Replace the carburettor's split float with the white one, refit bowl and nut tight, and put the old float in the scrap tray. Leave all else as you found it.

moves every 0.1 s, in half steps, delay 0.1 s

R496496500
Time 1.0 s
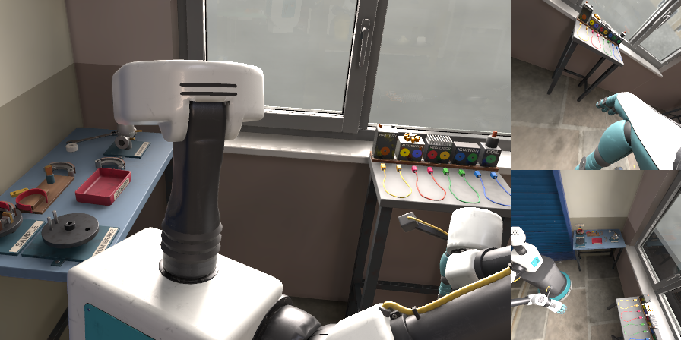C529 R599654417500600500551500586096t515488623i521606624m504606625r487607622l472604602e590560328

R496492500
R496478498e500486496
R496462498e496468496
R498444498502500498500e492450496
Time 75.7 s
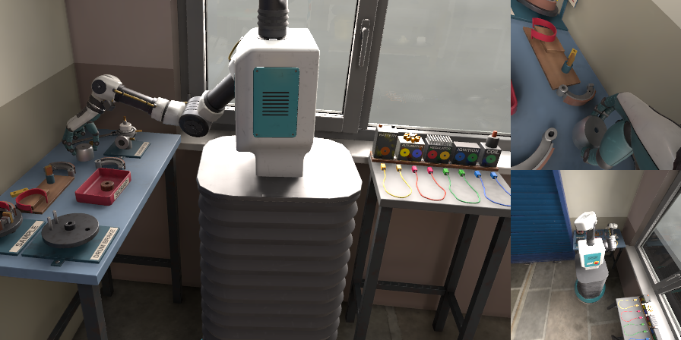C529 R368671592500600500410500457049t515513624i524578625m506577625r490541557l478541551e463637580

R525392517500508500500
R543400533500508500500
R557408542500508500500
R570426554500508500500
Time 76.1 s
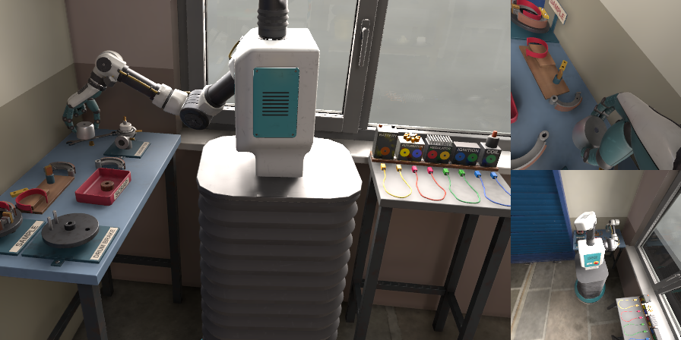C529 R371652595500600500408500461049t515513624i524578625m506577625r490543556l478542551e464633587

R580454562500508500500
R584478565500508500500
R582490562500508500500
R574496554498506500500
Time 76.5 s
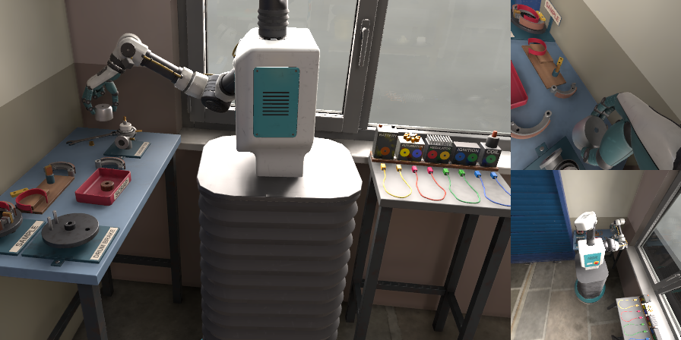C529 R385643606500600500406500466049t515513624i524578625m506577625r490543556l478542551e481625606

R555506540498504498500
R535516525500504498500
R516528510500502500500
R506534502
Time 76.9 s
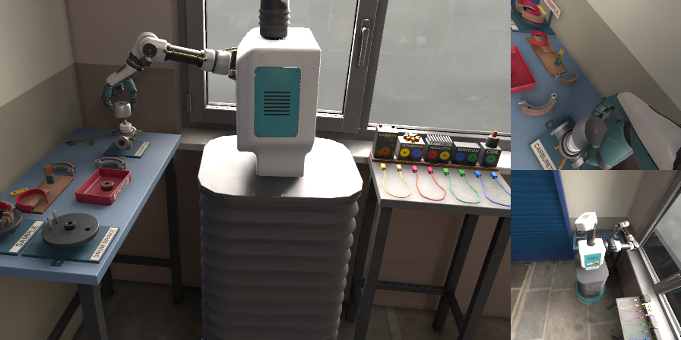C529 R397645615500600500405500470049t515513624i524578625m506577625r490543556l478542551e499606622

R500536498
R500532500
R500520498
hold
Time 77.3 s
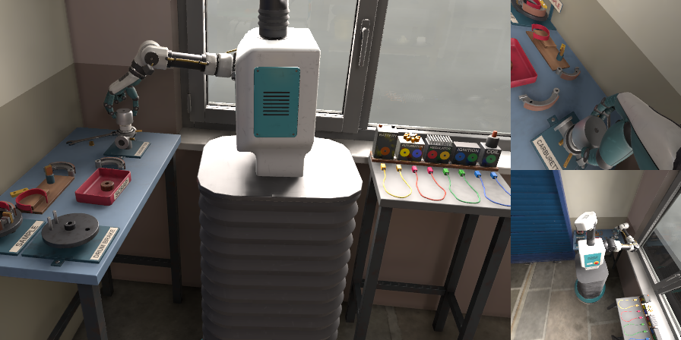C529 R397651615500600500405500470049t515513624i524578625m506577625r490543556l478542551e499610620

hold
hold
R502496500
R502498500
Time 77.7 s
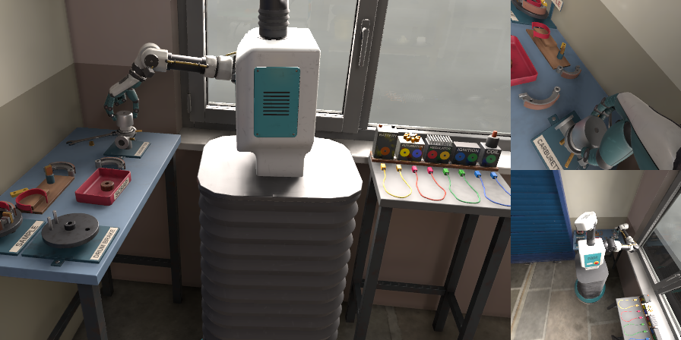C529 R397652615500600500405500470049t515513624i524578625m506577625r490543556l478542551e499611620

R502504500
R500508498
R500512498
R500512498
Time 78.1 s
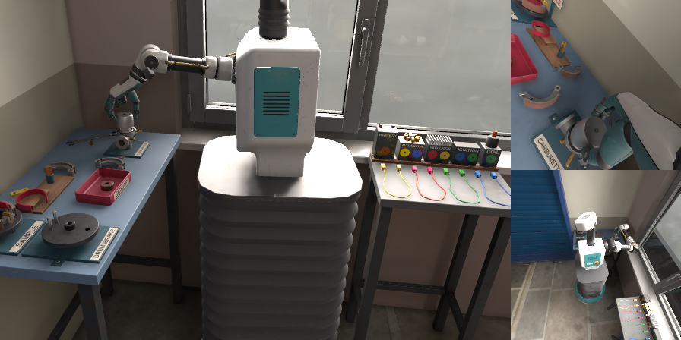C529 R397654616500600500405500470049t515513624i524578625m506577625r490543556l478542551e499612619

R502514498
R502514498
R502512498
R500510498
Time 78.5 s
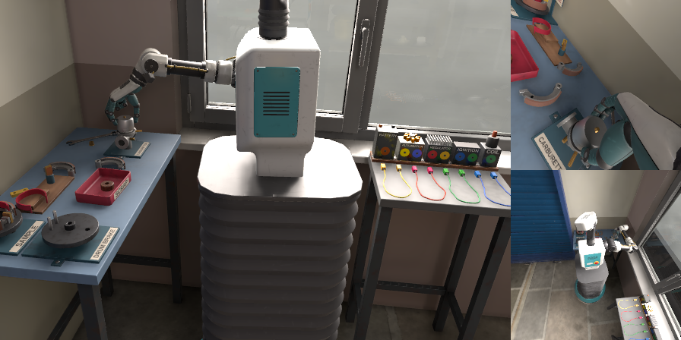C529 R397657616500600500405500470049t515513624i524578625m506577625r490543556l478542551e499614618

hold
hold
R502498498
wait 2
Rt500508500i500496500m500496500
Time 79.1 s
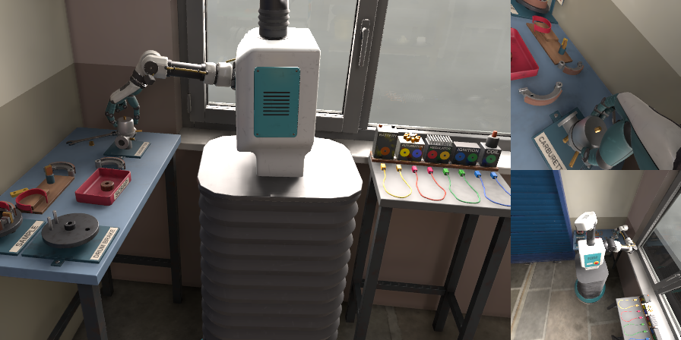C529 R397658616500600500405500470049t515513624i524578625m506577625r490543556l478542551e499615617

R500496498t501500500i500499500m500499500
Rt500498500i500502500m500502500
R500492498500502500500t500496500i500504500m500504500
R502482496500510500500t500491500i500511500m500512500r500499502l500499501
R502468496500518500500t500492500r500497503l501498505
R502456498500526500500t500496500m500507500r500498506l500499504
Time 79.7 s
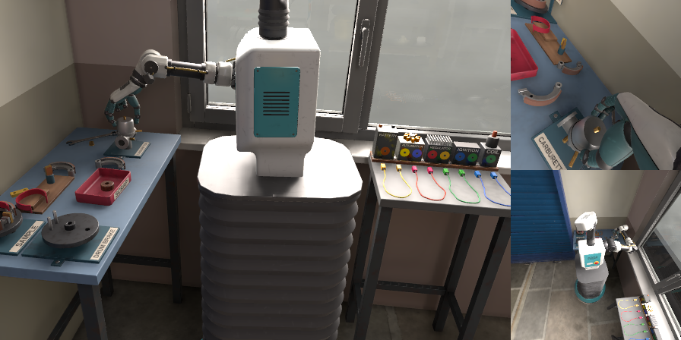C529 R397657616500600500404500472060t515508624i524583626m506583626r490543556l478541551e499614618

R500450498500530500500r500499504l501498504
R500454498500528500500t500501500l501499504
R500462496500524500500t500501500r500500502l501499504
R502476498502514500500r500500502l500501503
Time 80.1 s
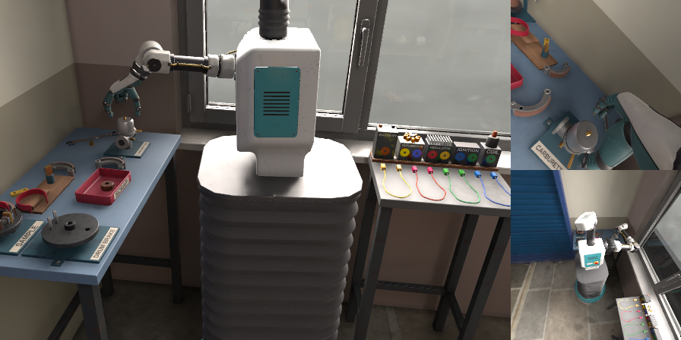C529 R397649616500600499401500489071t515503624i524589625m506590626r490540561l479539556e501608621

Rr500500502l500500502
Rr500500502
Rr500500502
Rr500500502
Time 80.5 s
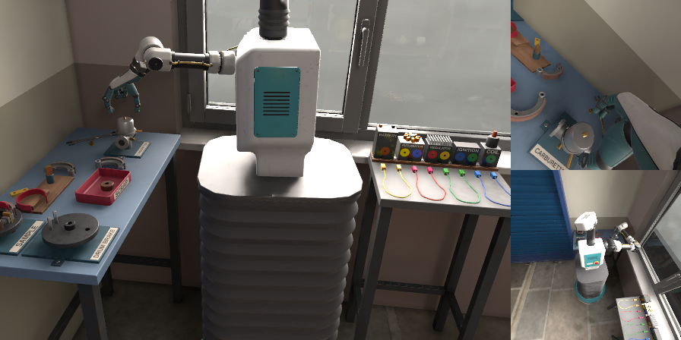C529 R397647616500600500400500495070t515504624i524589625m506590626r490540565l478539560e502606622

Ri499501500m500499500
R500496498t500496501i498505501m499487497
Rt500491500i495511500m499466481
Rt500487499i493513499m500460463
Rt500488498i493510498m501470459
